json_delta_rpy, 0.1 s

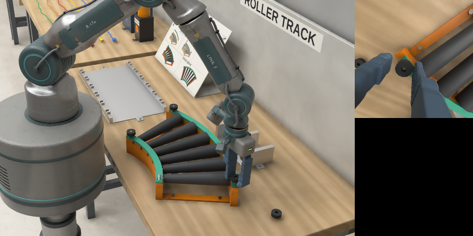R 345 -464 937, 0 0 -100, 9 100 0, 41. Base. Camera -534 -1235 1838, 56 65 -52, 77 -64 3

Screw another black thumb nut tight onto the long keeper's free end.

{"arm": {"position": {"x": -3.6, "y": -0.9, "z": 0.0}, "rotation": {"roll": 0.0, "pitch": -0.1, "yaw": 12.4}}}
